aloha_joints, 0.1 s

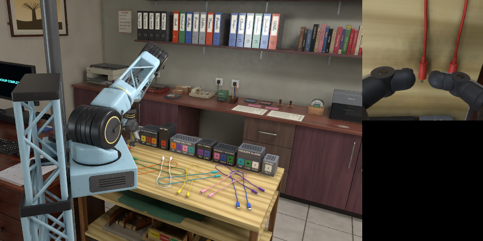R joints -49 65 35 83 -42 43 -36, 298 741 839, -6 6 -100, -69 72 8, 15, tips 0 -21 158, 30 120 161, 0 17 159, -30 120 161. Torso joints 585. Base. Camera -9 -986 1565, 33 89 -31, 94 -34 4
[-0.850, 1.128, 0.617, 1.454, -0.730, 0.751, -0.632, 0.10, 0.000, -0.021, 0.158, 0.030, 0.120, 0.161, 0.000, 0.017, 0.159, -0.030, 0.120, 0.161, 0.585, 0.000, 0.000, 0.000]

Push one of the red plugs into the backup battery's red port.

[-0.869, 1.145, 0.593, 1.468, -0.741, 0.712, -0.599, 0.05, 0.000, -0.017, 0.156, 0.030, 0.121, 0.160, 0.000, 0.011, 0.156, -0.030, 0.121, 0.160, 0.585, 0.000, 0.000, 0.000]
